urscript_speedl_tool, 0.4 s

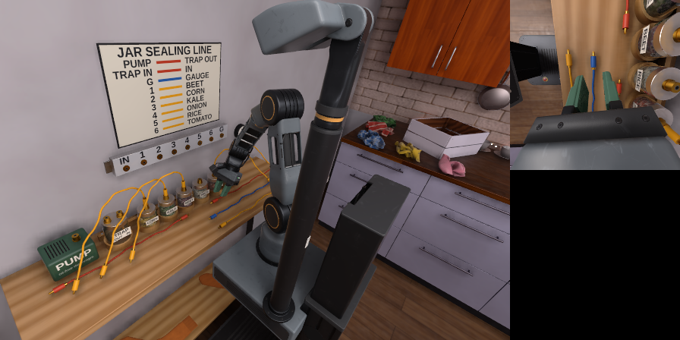R -77 633 832, -33 89 -32, -85 -13 52, 26. Base. Camera 757, 5 53 85, 99 -10 0

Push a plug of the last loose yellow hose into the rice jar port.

speedl(in_tool([0.010, -0.065, 0.036, -0.04, 0.69, 0.23]), a=5)
rq_move(184)
set_base([0.000, 0.000, 0.000])
